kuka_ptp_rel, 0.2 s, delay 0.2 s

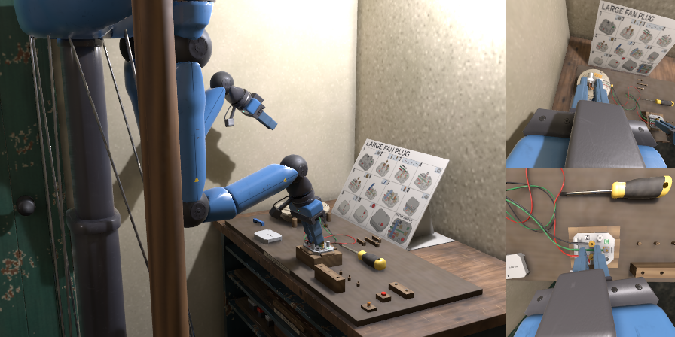R joints -11 -8 112 -1 -85 2, 453 -146 86, 34 5 -94, 15 -99 0, 15. L joints 7 2 142 6 -95 -4, 514 250 348, 76 0 -65, 0 -100 0, 15. Torso joints 832. Base. Camera -318 -1448 638, 40 89 -23, 91 -41 -2

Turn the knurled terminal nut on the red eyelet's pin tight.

R: PTP_REL {A1 3.61, A2 2.98, A3 -3.11, A4 6.77, A5 -5.52, A6 -24.78}
L: PTP_REL {A1 0.03, A2 0.04, A3 -0.09, A4 0.03, A5 0.03, A6 -0.01}
